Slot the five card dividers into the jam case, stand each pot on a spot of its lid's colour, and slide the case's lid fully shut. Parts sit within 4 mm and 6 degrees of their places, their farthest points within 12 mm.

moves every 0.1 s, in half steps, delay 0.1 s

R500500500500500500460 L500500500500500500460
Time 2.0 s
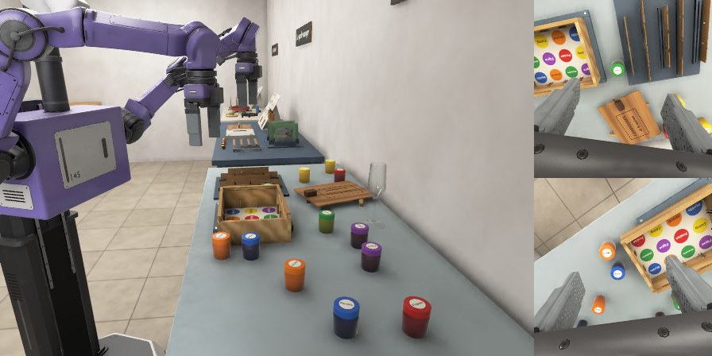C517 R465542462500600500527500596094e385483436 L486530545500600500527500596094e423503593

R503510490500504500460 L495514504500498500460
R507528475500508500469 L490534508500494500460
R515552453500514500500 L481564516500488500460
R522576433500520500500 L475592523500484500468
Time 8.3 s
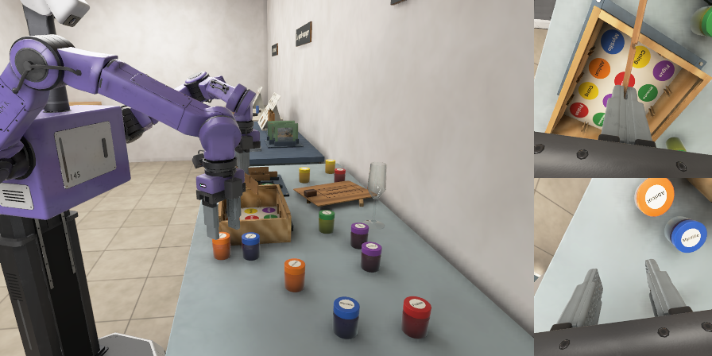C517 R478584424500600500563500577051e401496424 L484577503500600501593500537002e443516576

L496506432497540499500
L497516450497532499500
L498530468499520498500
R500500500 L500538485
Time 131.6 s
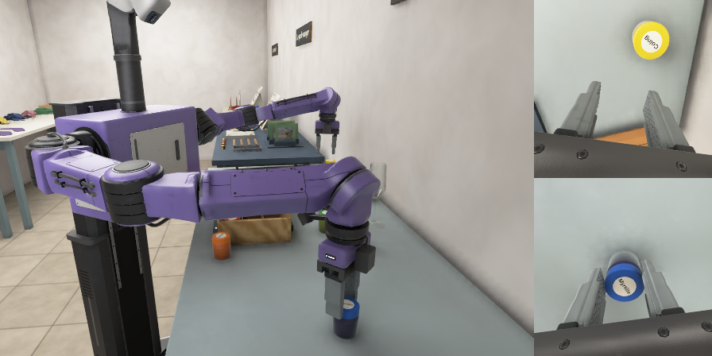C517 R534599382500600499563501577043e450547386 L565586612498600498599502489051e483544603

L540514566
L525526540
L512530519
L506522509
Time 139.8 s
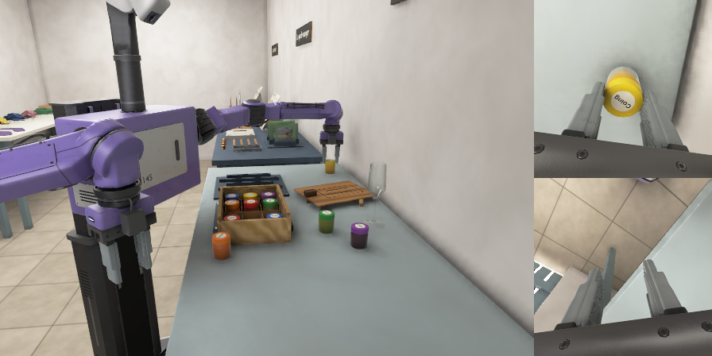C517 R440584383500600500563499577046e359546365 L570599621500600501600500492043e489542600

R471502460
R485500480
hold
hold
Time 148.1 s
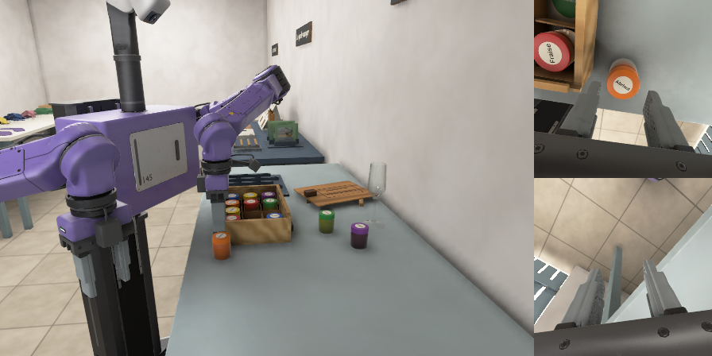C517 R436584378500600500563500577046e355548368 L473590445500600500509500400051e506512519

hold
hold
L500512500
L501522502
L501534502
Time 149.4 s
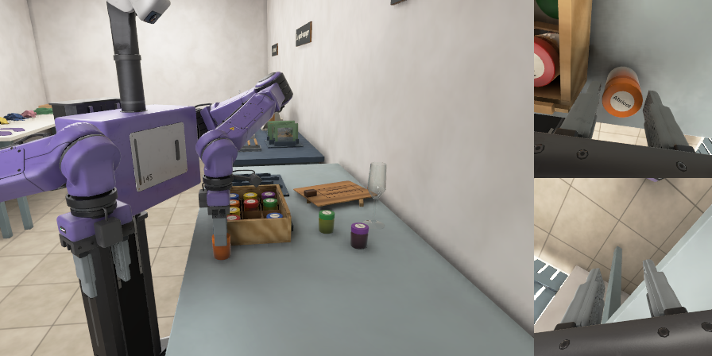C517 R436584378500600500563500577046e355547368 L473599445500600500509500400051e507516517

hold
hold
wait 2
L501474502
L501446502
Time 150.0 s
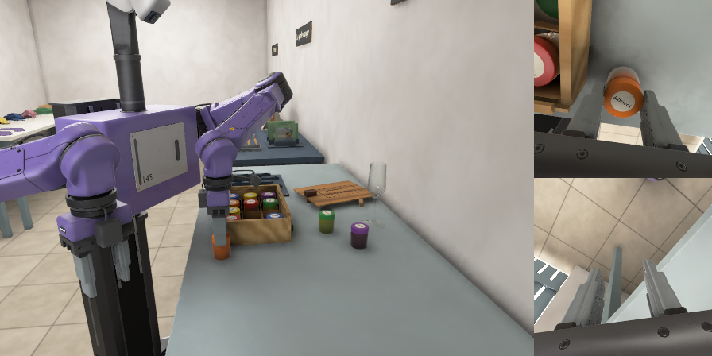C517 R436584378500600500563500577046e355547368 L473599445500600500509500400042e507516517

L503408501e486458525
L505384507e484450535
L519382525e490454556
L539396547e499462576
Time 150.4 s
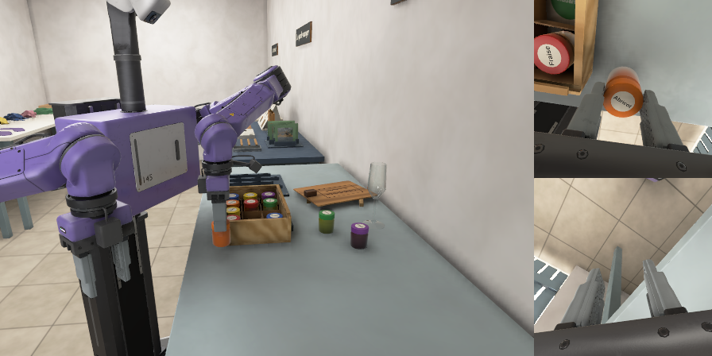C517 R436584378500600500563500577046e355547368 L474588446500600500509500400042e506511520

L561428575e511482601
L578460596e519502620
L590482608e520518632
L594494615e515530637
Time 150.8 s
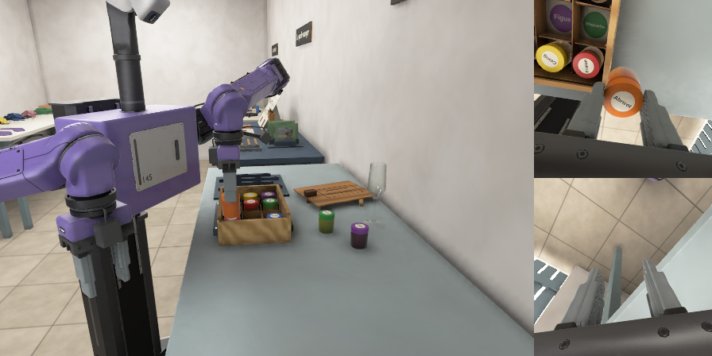C517 R436584378500600500563500577046e355547368 L483574457500600499509499400042e507508540

L595500617e506536636
L592502614e497540631
L584502604e490538614
L570502586e488536593
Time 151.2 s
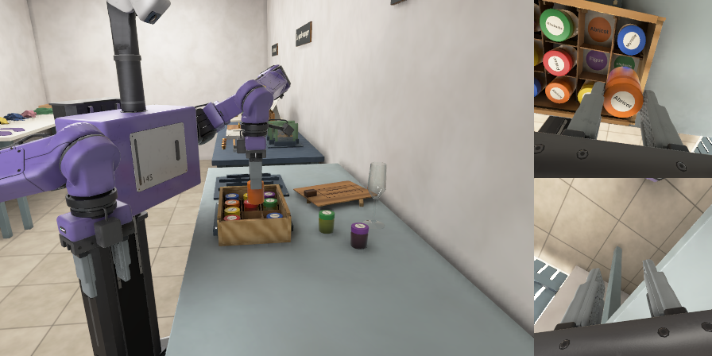C517 R436584378500600500563500577046e355548368 L497574475499600499509499400042e507514561

L548510560
L527522534
L512544514
L504564505
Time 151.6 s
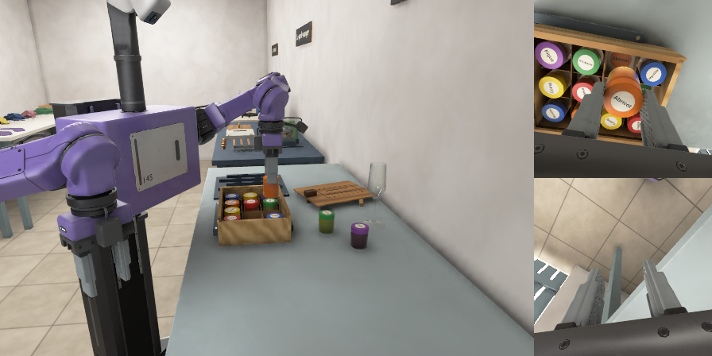C517 R436584378500600500563500577046e355548368 L505575484499600499509499400042e506517568

L501572502
L501566502
L500544500
L500524500
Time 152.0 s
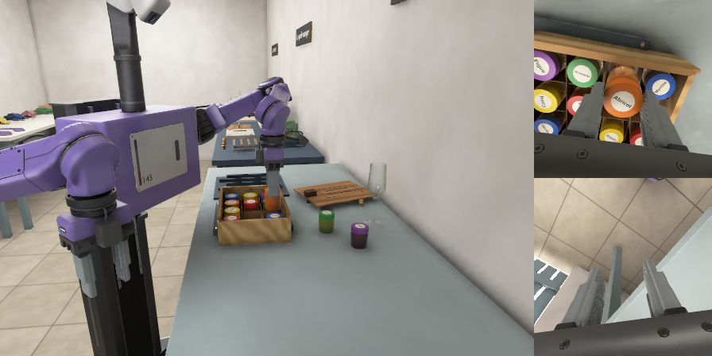C517 R436584378500600500563500577046e355548368 L505586485500600500509500400042e508522568

hold
hold
hold
hold
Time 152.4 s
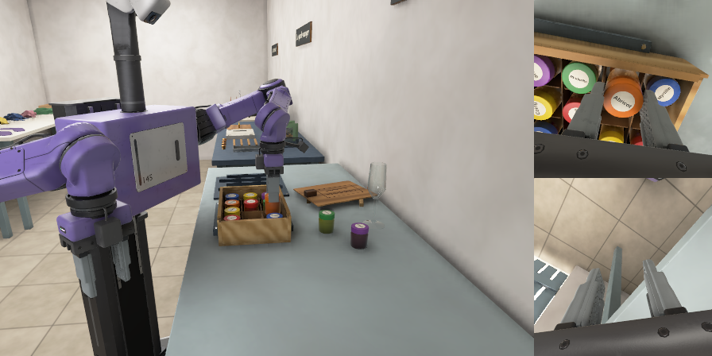C517 R436584378500600500563500577046e355548368 L505588485500600500509500400042e509522568

L498510501
L498520501500498500500
L498532501
L500536500e508520499
L500534500
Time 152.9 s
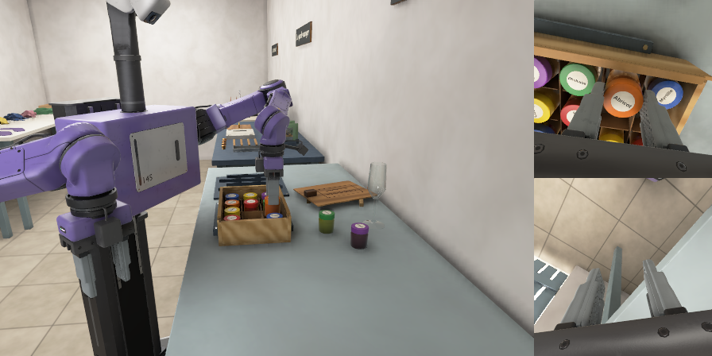C517 R436584378500600500563500577046e355548368 L505591485500600500510500400042e509523568

L500528500
L500524500
L500520500
L500514500
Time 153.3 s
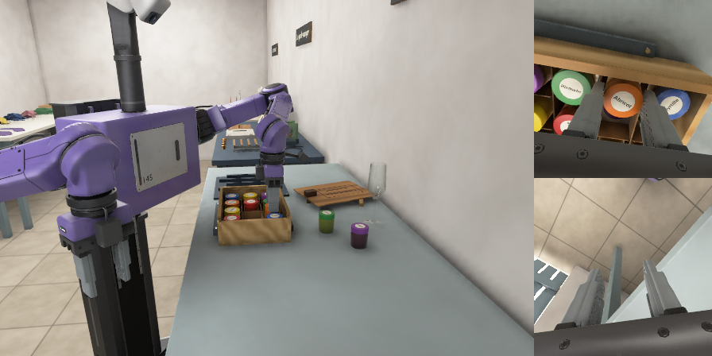C517 R436584378500600500563500577046e355548368 L505596485500600500510500401042e510526567

hold
hold
hold
hold
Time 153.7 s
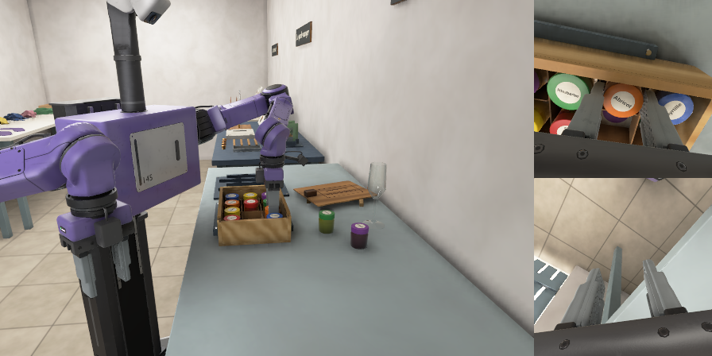C517 R436584378500600500563500577046e355548368 L505598485500600500510500401042e510527567

L500500500500500500503
hold
L509482496
L527448487500496500500
L553422472499492498500
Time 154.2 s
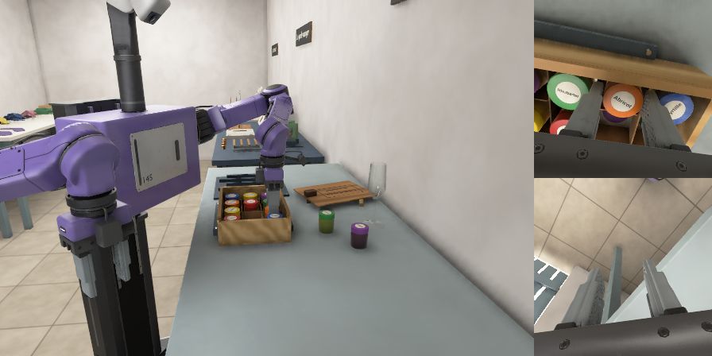C517 R436584378500600500563500577046e355548368 L506596485500600500510500401045e510526567

L578416459499490498500e502468467
L595424448500488500500e507476454
L610436442500484500500e512482439
L616446440500484500500
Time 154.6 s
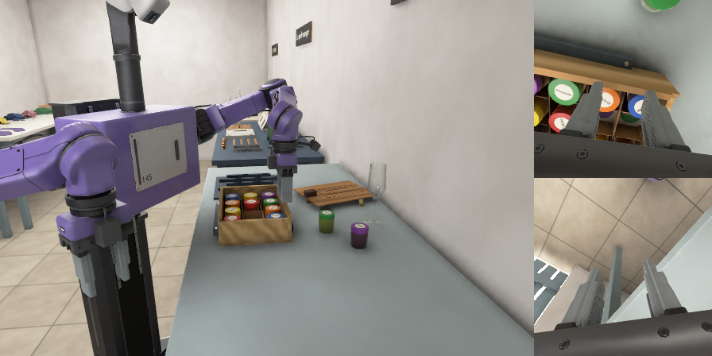C517 R436584378500600500563500577046e355547368 L518584478500600500516500401045e511521560

L620450438500484500500
L620458438499484498500
L621468436499482498500e509502406
L621490436499482498500e509518401
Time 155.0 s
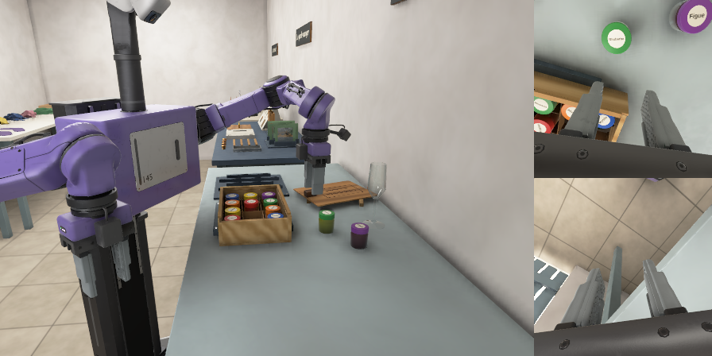C517 R436584378500600500563500577046e355547368 L537576469499600500524500403045e513519547

L620520438499484498500
L605548446499486498500
L584570457499488498500
L557576470499492498505
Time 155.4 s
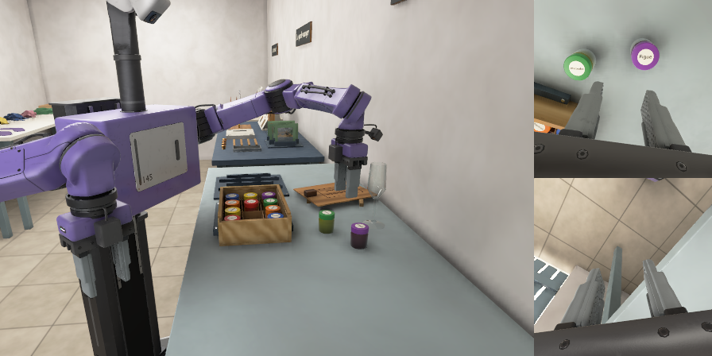C517 R436584378500600500563500577046e355547368 L553577460499600500532501405045e514523534

L533572485
L515556494
L504536500
hold
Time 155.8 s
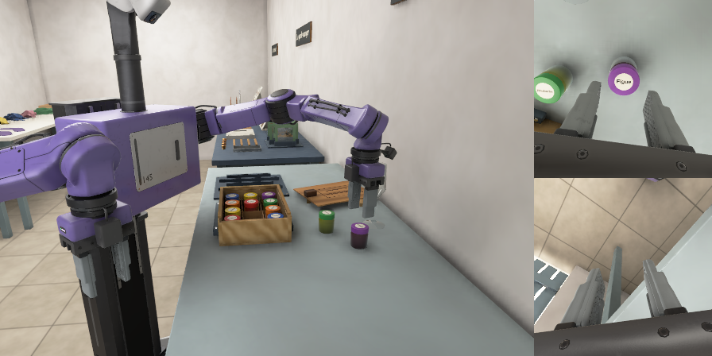C517 R436584378500600500563500577046e355547368 L560589457499600500535500406050e515530527

L500506500499500498500
hold
hold
hold
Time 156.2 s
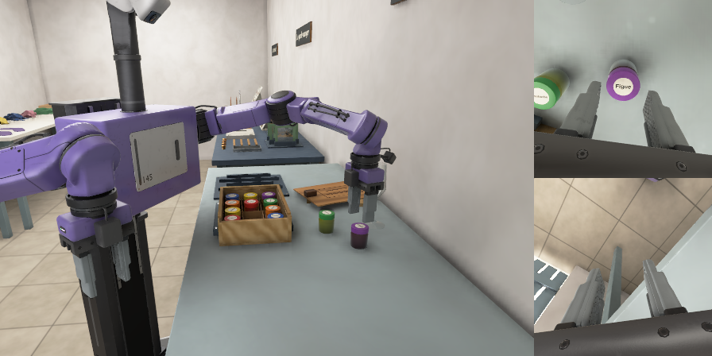C517 R436584378500600500563500577046e355547368 L560591457500600500535500406050e515530527

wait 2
L500510500
L501522502
L501534502
L501538502e505522502
L500536500
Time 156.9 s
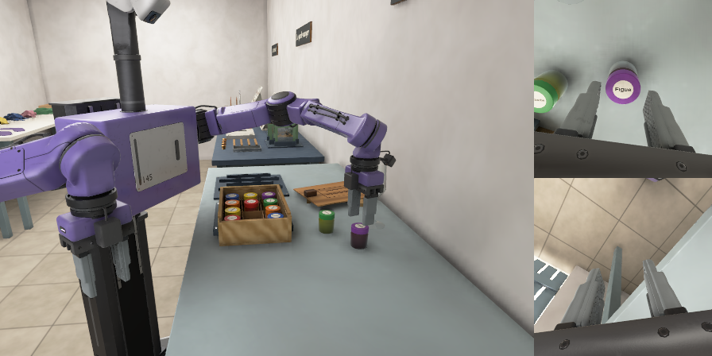C517 R436584378500600500563500577046e355547368 L560594457500600500535500406050e515532527

L500532500
hold
L500512500
L500504500
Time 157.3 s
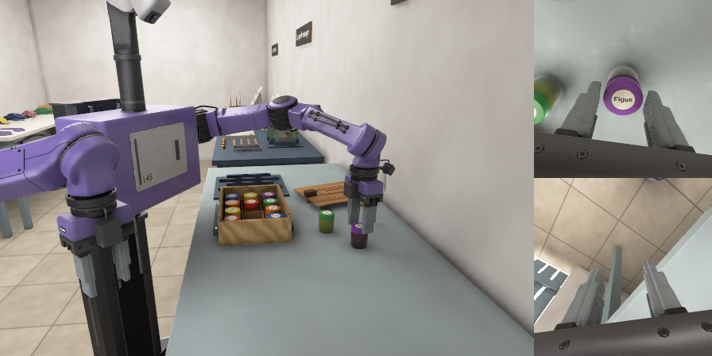C517 R436584378500600500563500577046e355547368 L560599457500600500535500406050e516534527

L500502500500500500490
hold
hold
hold
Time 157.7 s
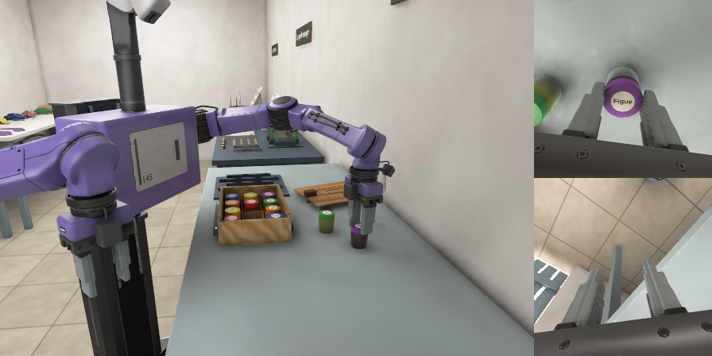C517 R436584378500600500563500577046e355547368 L560599457500600500535500406042e516534527

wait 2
L486472502500498500500
L472444505500494500500
L447414509500490500500
L423398512500484500500e491434547
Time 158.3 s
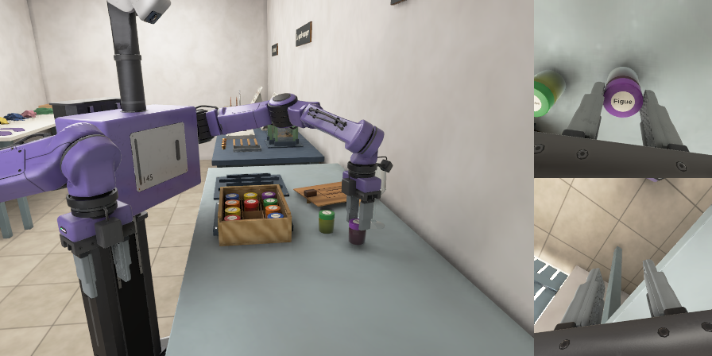C517 R436584377500600500563500577046e355547368 L557593457500600500538500407043e515530530

L402398519500480500500
L386408523501478502500
L374434530501474502500
L364460538501472502500e476444568
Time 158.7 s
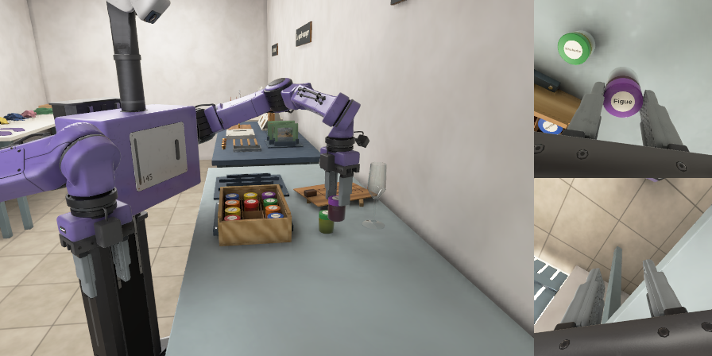C517 R436584378500600500563500577046e355547368 L543579459501600499546499411043e514521537

L359480547501470502500e477454570
L358492554501470502500e475462571
L359496562501468502500e472464570
L362500569501468502500e470466569
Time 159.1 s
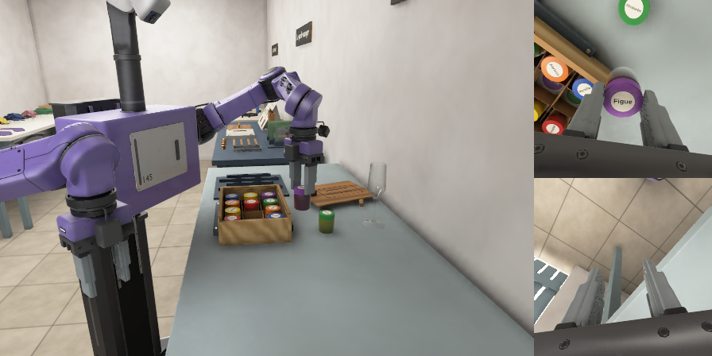C517 R436584378500600500563500577046e355547368 L519576467501600499562499421043e509511551

L366500574501468502500e466468570
L371500576501470502500e465472568
L389500571501474502500e468480559
L411500558501480502500
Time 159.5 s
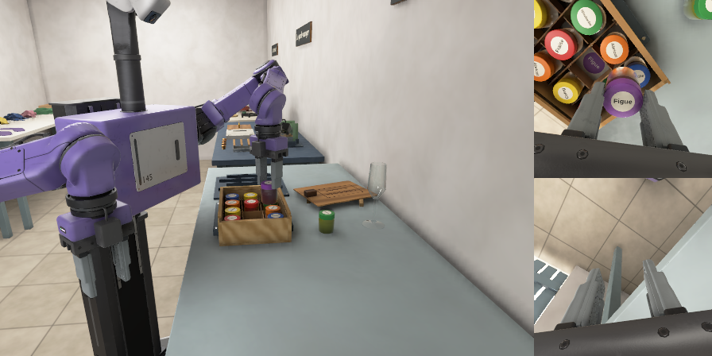C517 R436584378500600500563500577046e355547368 L498576479501600499574499432043e503507562

L442504539501486502500
L470510521
L489532509
L497552503
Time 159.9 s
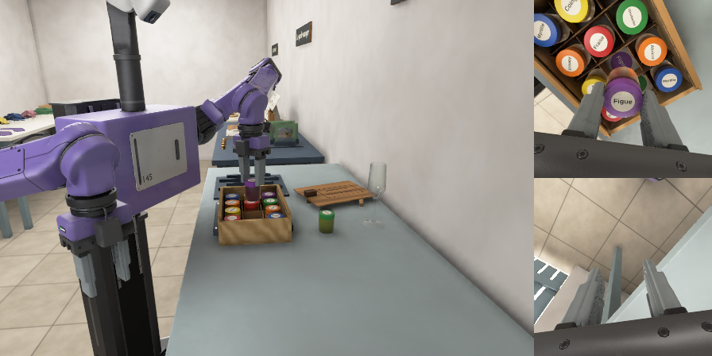C517 R436584378500600500563500577046e355547368 L491576483501600499578499437043e501506565

L498564501501500502500
L500560500
L498542501
hold
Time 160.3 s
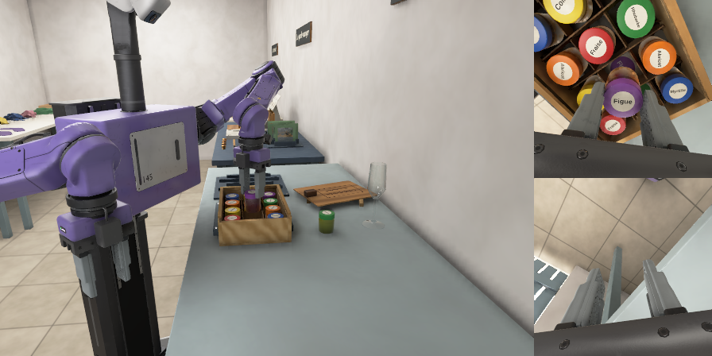C517 R436584378500600500563500577046e355547368 L491587483500600500578500437043e504509563

L498508501
L500502500
hold
hold
L500510500
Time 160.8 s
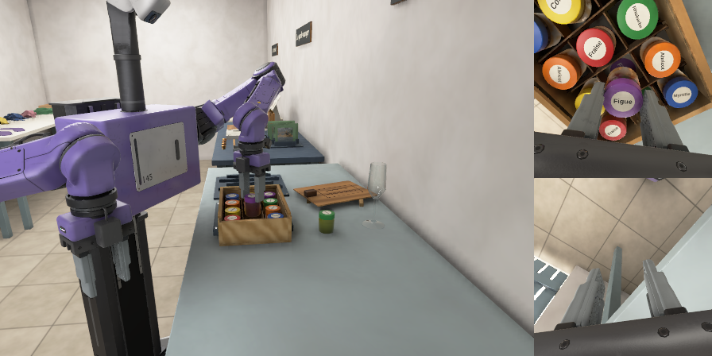C517 R436584378500600500563500577046e355547368 L491588483500600500578500437043e504509563

L501522502502500499500e510514492
L501532502
L503536501
L503534501
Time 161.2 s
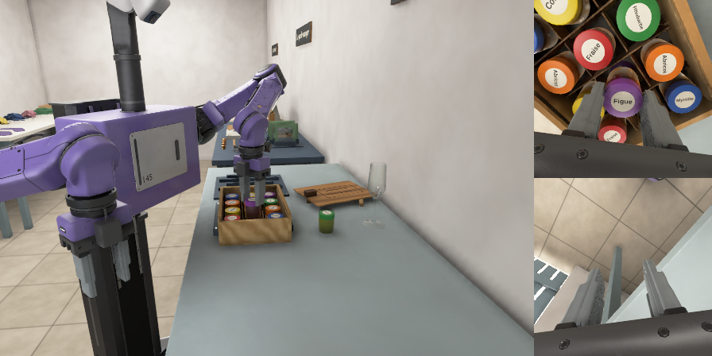C517 R436584378500600500563500577046e355547368 L491592484500600501578500437043e506511562

L500530500
L500524500
L498520501
L500514500
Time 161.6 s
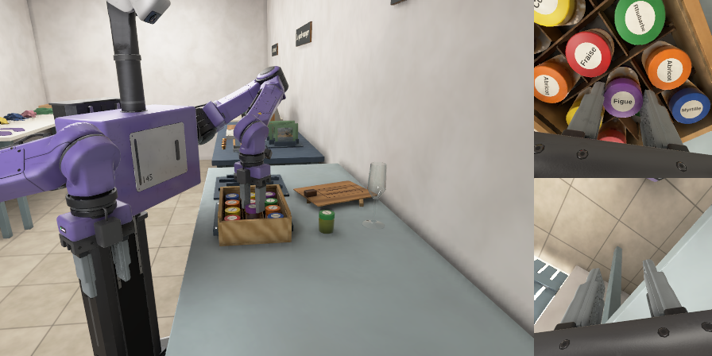C517 R436584378500600500563500577046e355547368 L491596484500600501578500437043e507513561

hold
hold
hold
L500500500500500500503
hold
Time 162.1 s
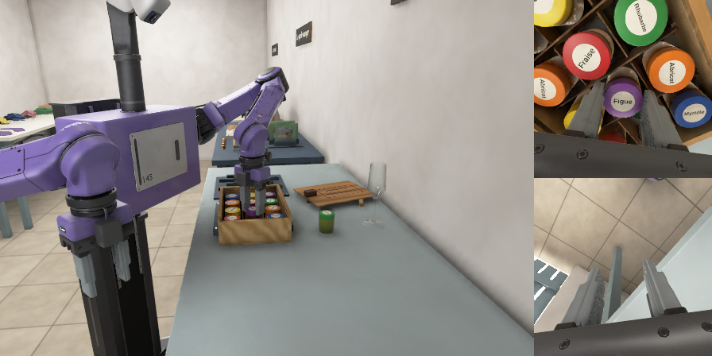C517 R436584378500600500563500577046e355547368 L491597484500600500578500437043e507513560

L500496500
L500468500
L500436500
L500426500
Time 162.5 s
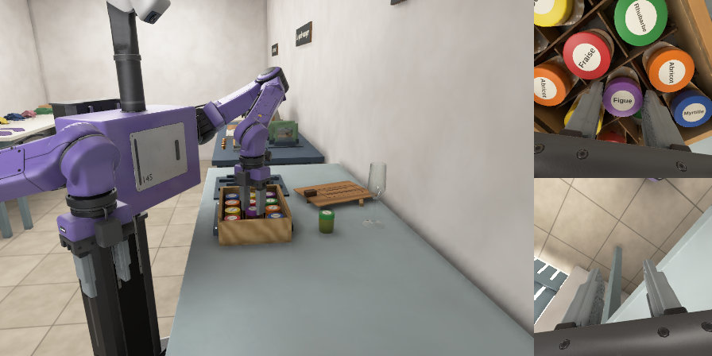C517 R436584378500600500563500577046e355547368 L492595483500600501578500437046e506511561

L504434500500498500505e482482520
L525458498500492500500
L550480495500484500500
L583492492500474500500
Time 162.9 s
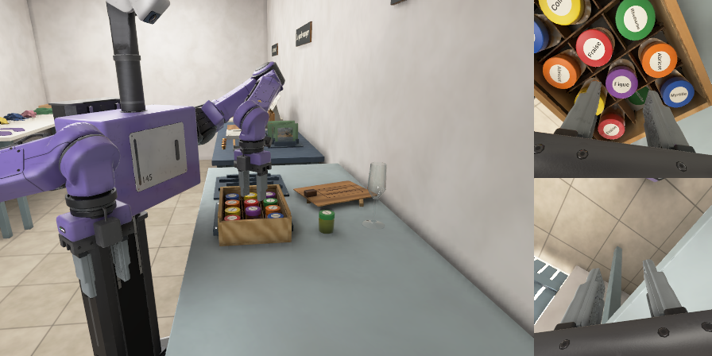C517 R436584378500600500563500577046e355548368 L492586483500600500578500438051e504509564

L606498489500464500500
L623500489500458500500e511512491
L631500488500456500500e515514483
L635502486500454500500e516512476
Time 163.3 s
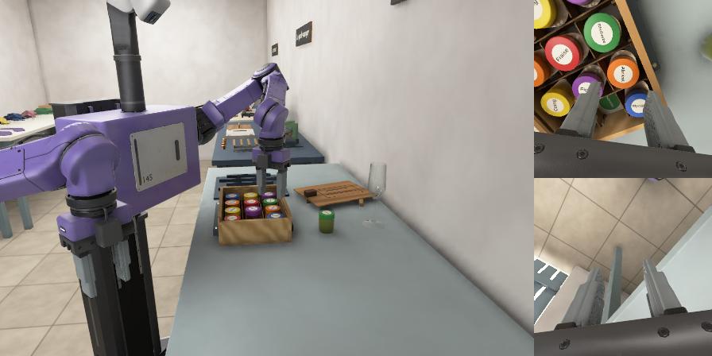C517 R436584378500600500563500577046e355547368 L510585482500600500589500455051e505511563

L635502486499454498500e515510468
L631502488499456498500e515510463
L623500489499458498500e516510459
L602508491499466498500e515512463
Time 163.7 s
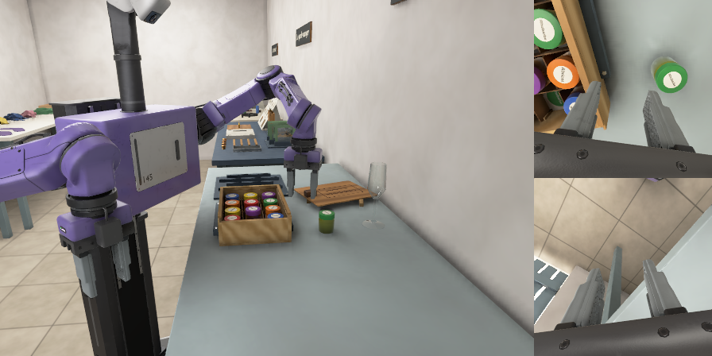C517 R436584378500600500563500577046e355547368 L531585480499600500597501478051e508512558

L577516492499474498500e513512469
L545528494e512516478
L521534498e510516487
L506528500e507512495
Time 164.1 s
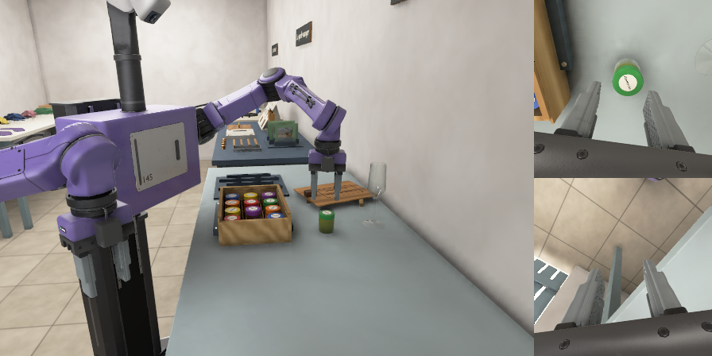C517 R436584378500600500563500577046e355547368 L542588479499600500600501491051e510514553

Le504506498
L500506500500498500500
L500502500
hold
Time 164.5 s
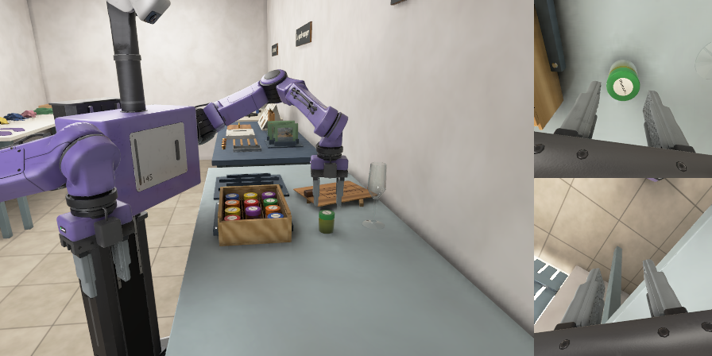C517 R436584378500600500563500577046e355547368 L543591479500600500600500492051e510515553

hold
L500510500
L500522500
L500532500
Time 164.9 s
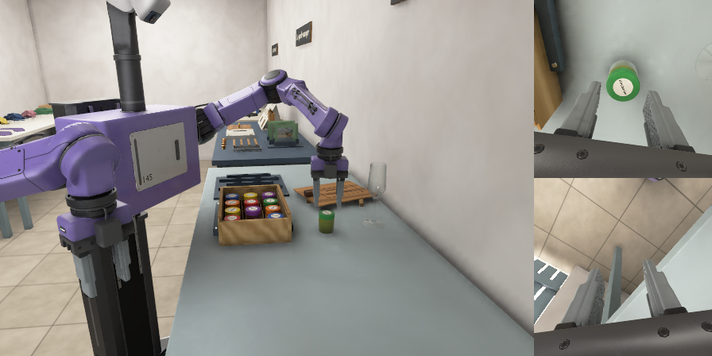C517 R436584378500600500563500577046e355547368 L543592479500600500600500492051e510516553

L500538500
L500536500
L500532500
L500522500
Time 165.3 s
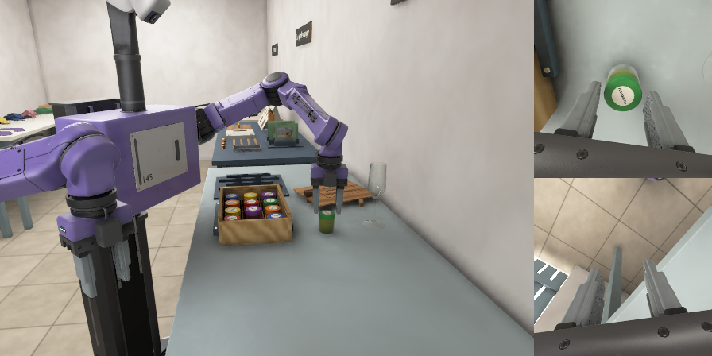C517 R436584378500600500563500577046e355547368 L543598479500600500600500492051e511517552

hold
hold
L500502500500500500490
L500500500
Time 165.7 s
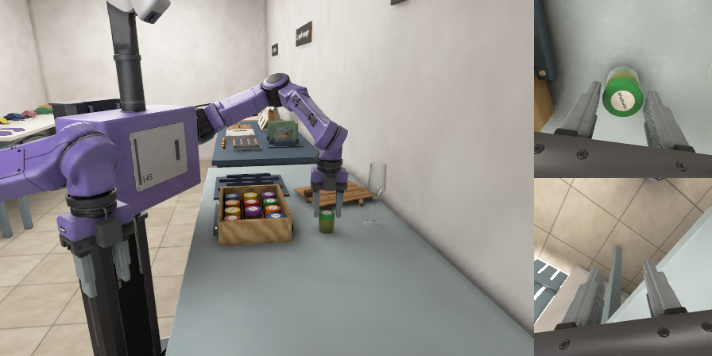C517 R436584378500600500563500577046e355547368 L543599479500600500600500492042e512518552

hold
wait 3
L498476501
L491450499e491484510
L472418496499498498500e482466514
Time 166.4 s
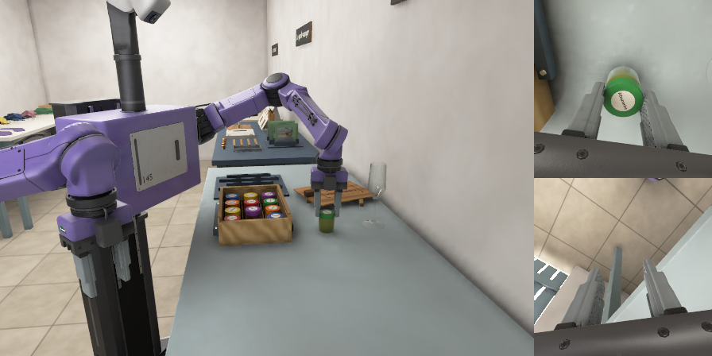C517 R436584378500600500563500577046e355547368 L543597479500600500600500492043e511517552

L451400492499496498500e474454515
L425398485500492500500e469444513
L404408483500490500500e464442508
L386432480501488502500e465444504
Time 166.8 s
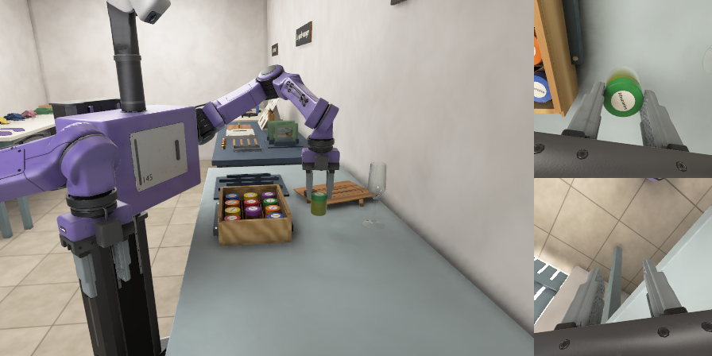C517 R436584378500600500563500577046e355547368 L533581477500600500600500496043e507509555

L374456478501488502500e466450497
L365476477501488502500e469454489
L363488476500486500500e471456482
L365496477500486500500e470458475
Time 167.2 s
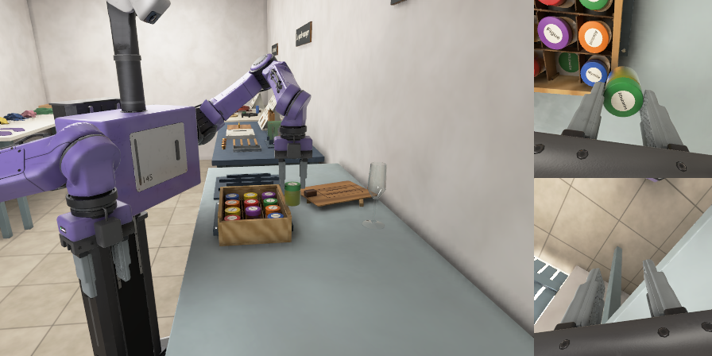C517 R436584378500600500563500577046e355547368 L516576473500600500600500502043e503503554

L372500479500486500500e471460471
L396500482501490502500
L422502489501492502500
L454506493
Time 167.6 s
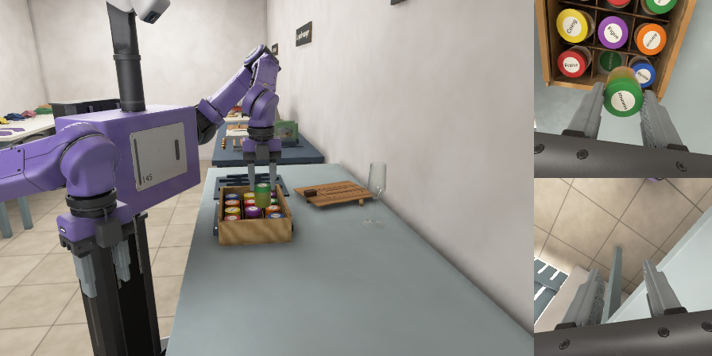C517 R436584378500600500563500577046e355547368 L497576470501600500600499508043e498497551

L477514496
L491536499
L496554502
L498562501e520520481
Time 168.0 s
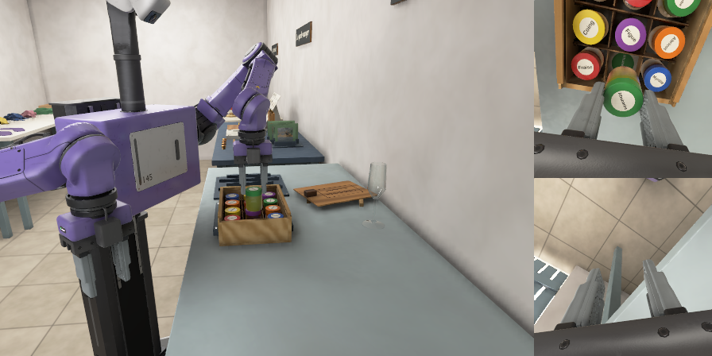C517 R436584378500600500563500577046e355547368 L493579469500600500600500510043e497495548

L500556500
L500540500
hold
hold
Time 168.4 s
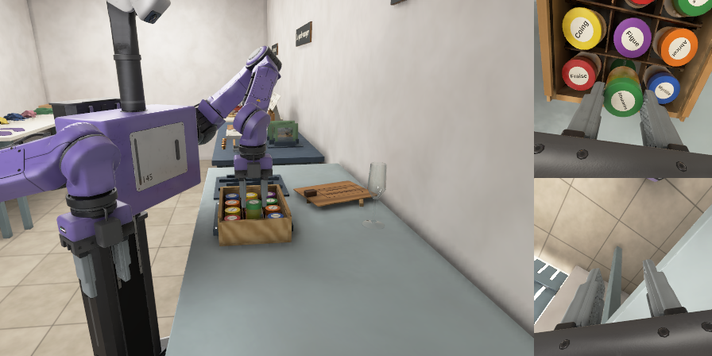C517 R436584378500600500563500577046e355547368 L493587469500600500600500510043e500498545

hold
hold
L500510500
L498520501
L499532503
